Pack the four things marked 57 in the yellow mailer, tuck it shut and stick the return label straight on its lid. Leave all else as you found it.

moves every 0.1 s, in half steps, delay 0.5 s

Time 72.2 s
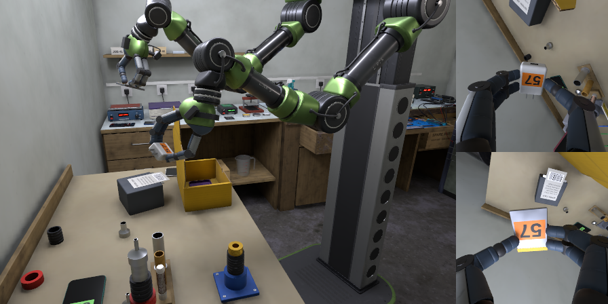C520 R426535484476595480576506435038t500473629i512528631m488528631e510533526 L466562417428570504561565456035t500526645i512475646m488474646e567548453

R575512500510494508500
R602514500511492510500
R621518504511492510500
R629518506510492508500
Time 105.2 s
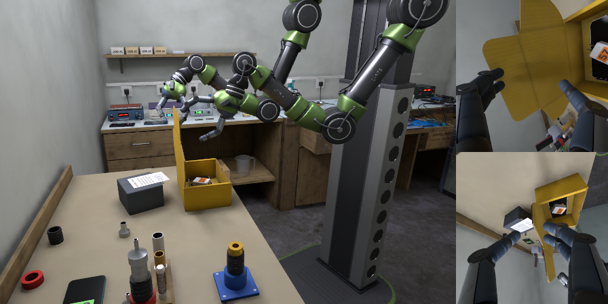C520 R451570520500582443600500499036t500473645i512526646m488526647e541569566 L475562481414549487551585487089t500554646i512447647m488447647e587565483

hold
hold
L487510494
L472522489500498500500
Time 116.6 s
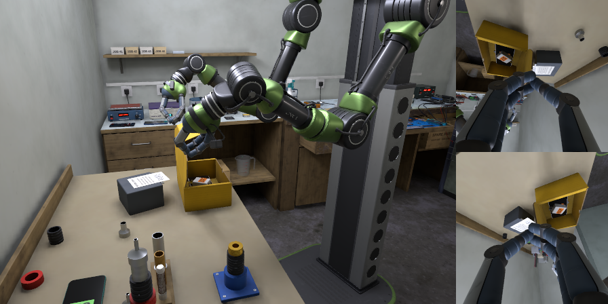C520 R451570519500582443600500499000t500494645i512503646m488503646e541570566 L477569434464580548415494447000t500506645i512497646m488497646e583559453

R511554465t500503499 L491550534t500496499i500504499m500502500
R511562460t500509497i500503503m500498499 L489562535t500496499
R509566459t500514494i500501502m500495498 L488568534
Ri500501502 L486570530m500501500
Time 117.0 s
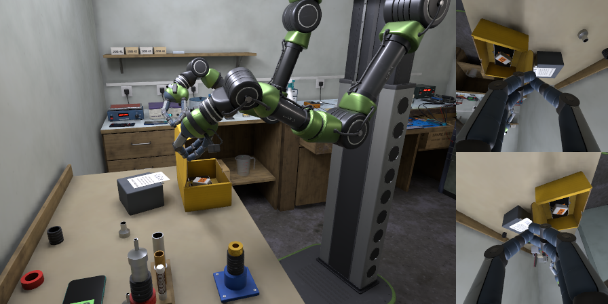C520 R453573517496581442600505499000t500494645i512500644m488503646e547571566 L475574438465581548416495446000t500506645i512497646m488497646e583560456

R502562461 Lt500497501i500506497m500502500
Rt500512495i500499501 Lt500497500i500504498m500502500
Rm500494497 Li500505498m500502499
Lt500496499m500503499
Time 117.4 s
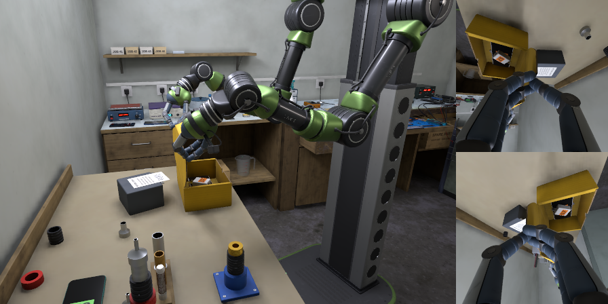C520 R454574515491581442600509497000t500491644i512494640m488499644e549571566 L475574440462580546417492445000t500504642i512497647m488500644e583560457

Lt500495498m500504498
hold
R500500500500504500500 L501504502500496500500t500497499i500504499m500503499
R503500501500508500500t500505498i500501501m500498499 L505504504500492500500
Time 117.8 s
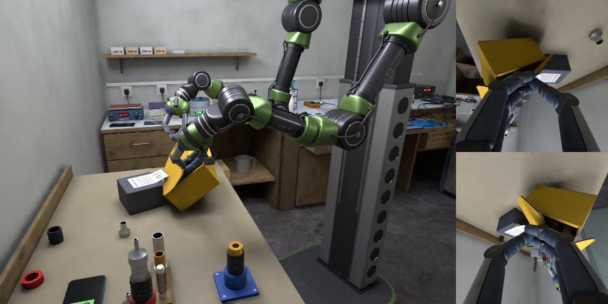C520 R453584509496581442600504499000t500495644i512498643m488501645e550573565 L472583442466581548416496446000t500504644i512497646m488498646e584561458

R513500501498518501500t500501500i500505503m500501501 L511504507501482502500i500504498
R521500503497530499500t500500499 L519504512503470501500
R527500502497540499500t500501499 L524506516503462501500
R528500499497544499500t500501499i500504502 L523506518502456499500
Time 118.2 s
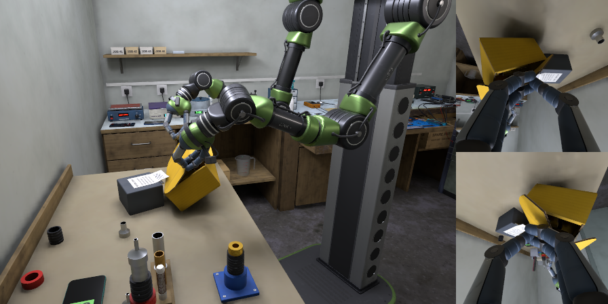C520 R455583510495581442600505499000t500495644i512498643m488501645e551572566 L473582443465581547416495446000t500504644i512497647m488498646e584561459

R527500497497544499500 L521504518502456499500
R525500494497542499500t500501499i500505502 L519502519503456501500i500504499
R524500492499542498500 L517500520503458501500t500499499i500499500m500501499
R524500490500542500500 L518500522503460501500
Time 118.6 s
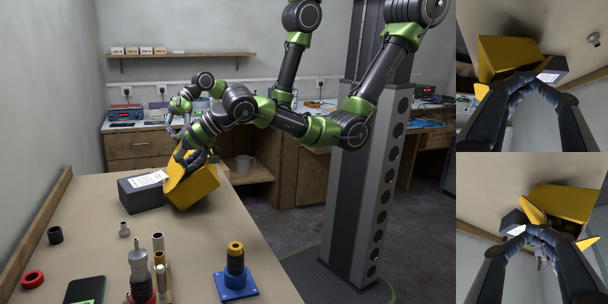C520 R457583510487581442599504484000t500493645i512499644m488502646e556574567 L475582444458580542425496434000t500504645i512498646m488498646e589565462

R526500489500540500500t500500499 L515500524503460501500t500497499i500500499
R525500487498540501500 L512500523501460502500t500494497i500503498m500504498
R521500484497538499500 L509500525501462502500t500492497i500505498m500505498
R518500484497536499500 L507500526501464502500t500491496m500506497
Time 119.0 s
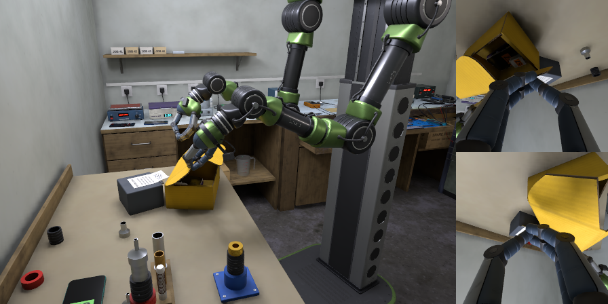C520 R460583510475580445593503462000t500493645i512499644m488502646e562575567 L478583447450580533441496419000t500505645i512499646m488498646e595568467

R516500480497534499500t500501500 L504500526502466499500i500506497m500506497
R515500479499532498500 L502500525502468499500t500492496m500505497
R514498477499532498500 L499500524502468499500i500506497
R512498478500530500500 L497502525503470501500t500491495m500506497
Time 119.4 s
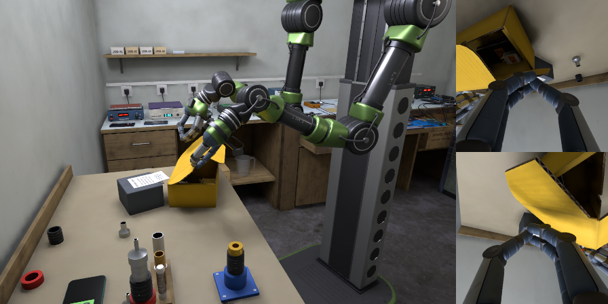C520 R464583508462580453581503441000t500492644i512503645m488502646e565575567 L480583450443579521462497408000t500505644i512498645m488498646e598570472

R509498480500524500500 L494502525503476501500t500490495i500507497
R505502485500514500500t500502500i500499500 L492502521
R503502489 L492502517
Ri500501500
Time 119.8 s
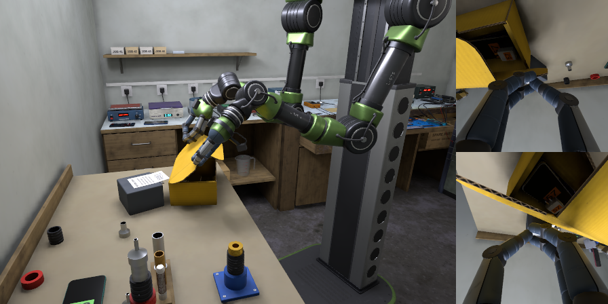C520 R466583504453579461566502425000t500493644i512504646m488502646e564574564 L481583454439579508483498401000t500505645i512498645m488499645e598570475

Rt500502499
hold
hold
R501504513498504501500 L486504518501504502500
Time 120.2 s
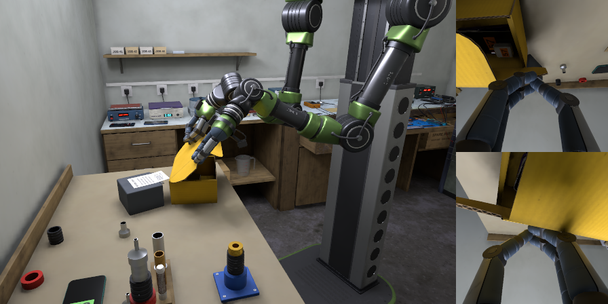C520 R467583501449579466557502418000t500493645i512502645m488502646e562574561 L480583456438579502494498400000t500506645i512499645m488499645e596569476

R500504523499510506500 L475506528500510504500
R499506536498516508500 L465508538500516507500
R498506542498518508500 L464508537500518507500
R500504545498520508500 L468504536500518507500
R503504543497520511500i500499500 L472504534501518509500
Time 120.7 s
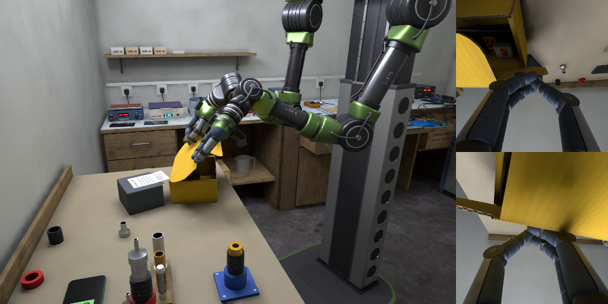C520 R467583501449579467556502417000t500493645i512501645m488502646e562574561 L480583457438579502494498400000t500506645i512500645m488500645e596569477

R510510534497516518500 L479506530500516514500
R516514525498512527500 L488510526499512522500
R526522515498506534500 L506516517496508531500
R531528509498504542500 L521520511497502540500
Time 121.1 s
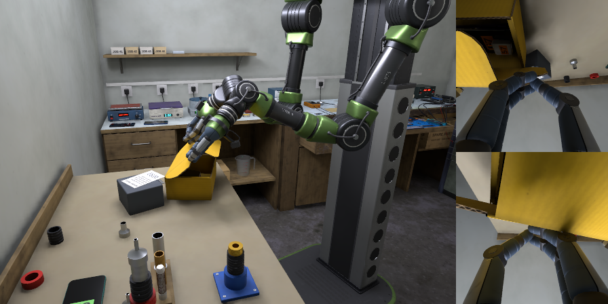C520 R466584508442576471548503412000t500493645i512503645m488502646e564575564 L474584463436576508484497401000t500505645i512499645m488500645e595569477

R534534505497500544500 L529526505496500547500
R533536503496500547500 L531526504498498549500
R530540502496498547500 L528528504498498549500
R527542502496498547500t500502500 L525530503499498548500
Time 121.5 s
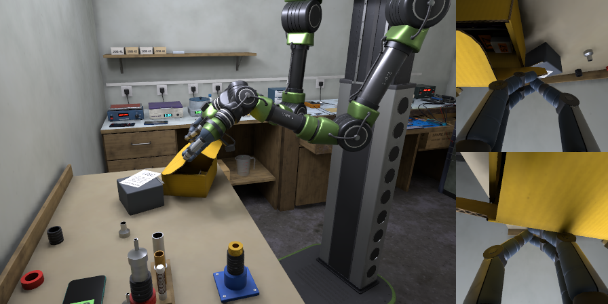C520 R468586513428565475539508408000t500493645i512502645m488502646e570575570 L472586468427567513476492403000t500505645i512499645m488500645e599570478

R523544502498498546500 L521530503499498548500
R520544502499498543500 L518530503503498546500
R515540502501498535500 L514526503503498536500
R513534501500498526500 L509520504507496526500
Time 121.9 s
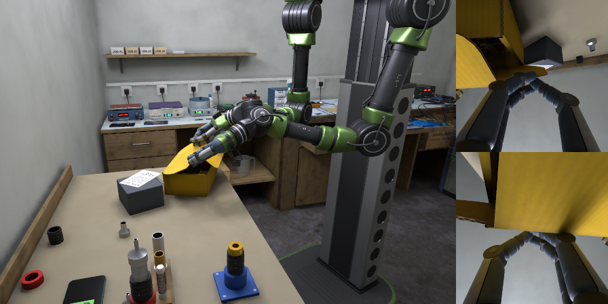C520 R473590513414544474535515408000t500493645i512501645m488502646e578575579 L477591468412546511479482404000t500505645i512499645m488500645e614574478

R508530502502500515500 L507512503509496514500
R505526504504500510500 Lt500490495i500504497m500504498
Rt500502499 L504506502
hold
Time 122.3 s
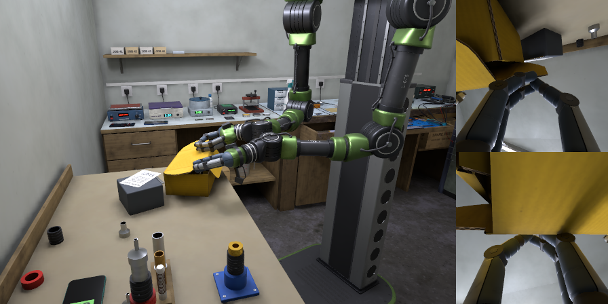C520 R476594513406523473532520407000t500493645i512500645m488502646e580574583 L479596468403522512482474405000t500506645i512500645m488500645e621575478

hold
R502520503
hold
hold
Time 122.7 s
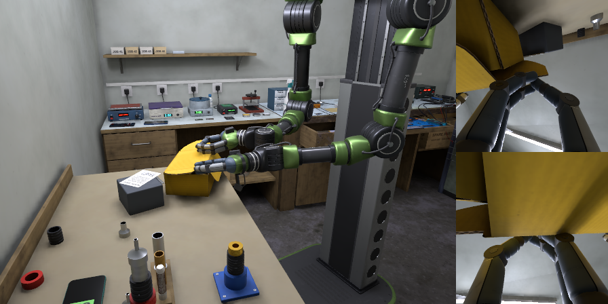C520 R476594513406519473531521407000t500492645i512500645m488502646e580574584 L480596468402517512484471406000t500506645i512500645m488500645e621575478

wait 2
Lt500489495i500505498m500505498
Ri500503501
Rt500502499
Lt500492496i500502498m500502498
Ri500503500
hold
Lt500488494i500505497m500505497
hold
R503522505 L502504499t500496497i500497499m500497500
R503522508 L502504496t500513500i500483501m500482502
Lt500524500i500477501m500473502
R502522511t500501499 L503504493t500525502i500468503
L502504492t500530503i500463504m500484500
R501522509t500501499 L504504491511496495500t500534505i500457505m500492500
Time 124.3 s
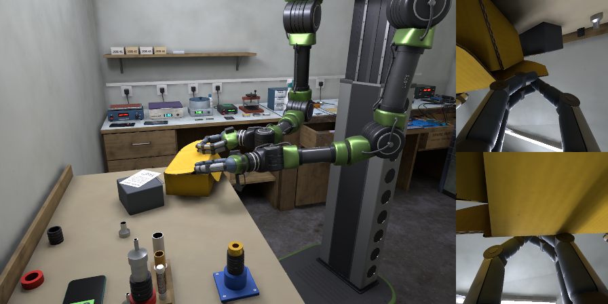C520 R476594513406519473531521407000t500492645i512500645m488502646e580574584 L480596468402517512484471406000t500507644i512500645m488498645e622575478

R501522509 L520500490510496496500t500540505i500453505
R501522509508498505500 L540498492507496496500t500544505i500448505
L565492495t500549505i500445505
Rt500502500i500499500 L580488499507498496500t500531503i500450500
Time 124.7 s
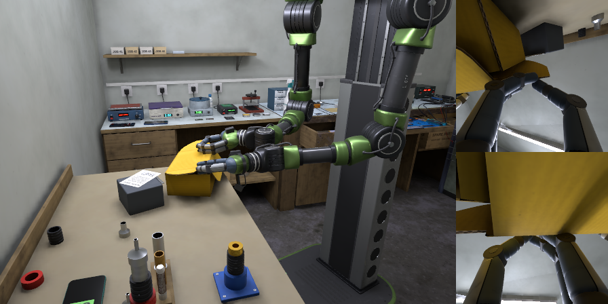C520 R476594514406519473531520407000t500493645i512502645m488502646e580574584 L480596469402517513483472406005t500508639i512500640m488472646e622575478

L579484505503500498500t500493501i500476497
L567486505t500481501i500504501
L554482506495498492500t500483500i500525503
L548474508489496483500t500491500i500528503
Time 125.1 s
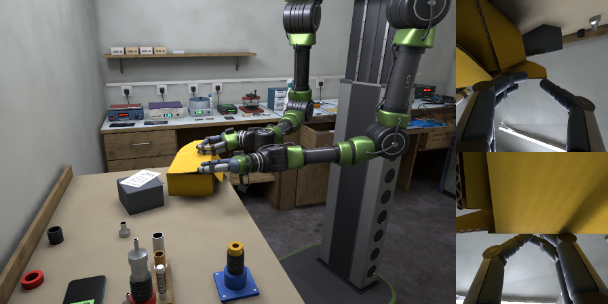C520 R476596515406519473531522408000t500493644i512503645m488502646e581574585 L485596467402518513483472405063t500544645i512460646m488470646e628575478

L543458513485496472500t500496500i500520501
L538448516482496464500
L522440519482500460500
L500436523484504456500
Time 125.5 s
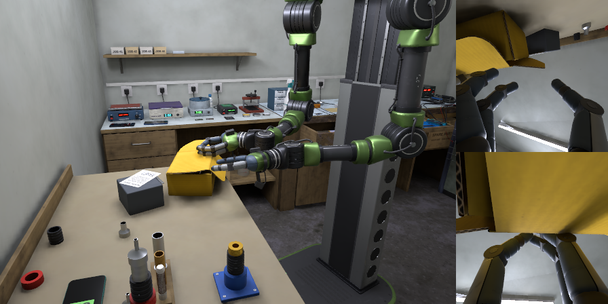C520 R476596515406518473531523408000t500493645i512503646m488502646e581574585 L498594468403520513482474405059t500536646i512450646m488470646e640575478

L472432527486510452500
L452430533488516446500
L436434538488524444500
L430444539491532440500
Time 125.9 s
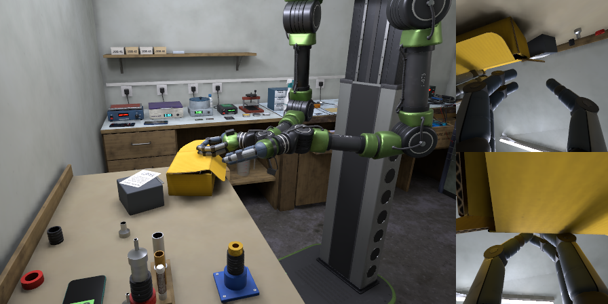C520 R476596515406518473531523408000t500493645i512503646m488502646e581574585 L504586470408538507479468407046t500532646i512469647m488470646e645574477

L427464538492540439500
L427482534494546438500
L428498529492552439500
L428506521493554440500
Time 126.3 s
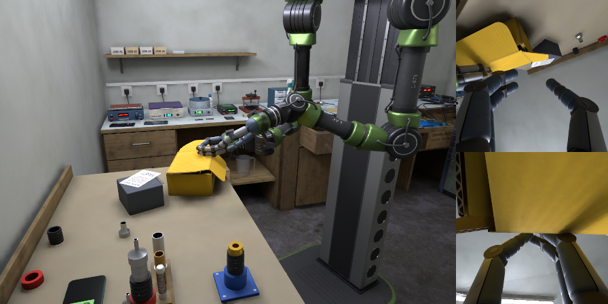C520 R476596515406518473531523408000t500493645i512503646m488502646e581574585 L496574476427567511460471413045t500532646i512469647m488470646e627575478

L432508516494558442500
L439506512497558446500
L454504510500558451500
L471504506503556456500
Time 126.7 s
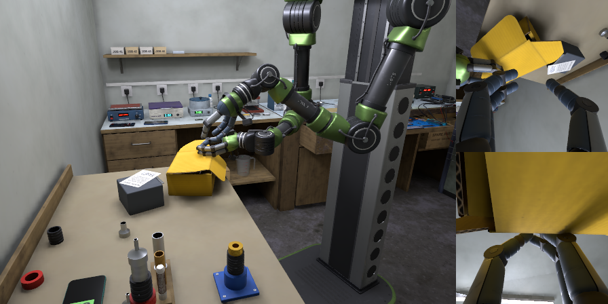C520 R476596515406518473531523408000t500493645i512503646m488502646e581574585 L486572481455587522435485426045t500532646i512469647m488470646e597569479

R501504502 L496514505503542467500
L518522505503526482500
L531530504500512493500
L533528503
